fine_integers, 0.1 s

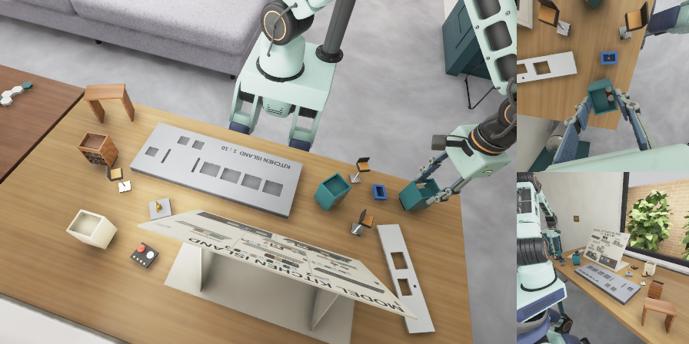R 308 459 99, -1 -1 -100, -90 -44 1, 53. Base. Camera 760 115 679, -52 -10 -85, -29 96 6
30844,45857,9852,26565,-16511,-89,5297,0,0,0

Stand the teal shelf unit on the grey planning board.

30859,45847,9871,26571,-16523,-90,4645,-5,10,0
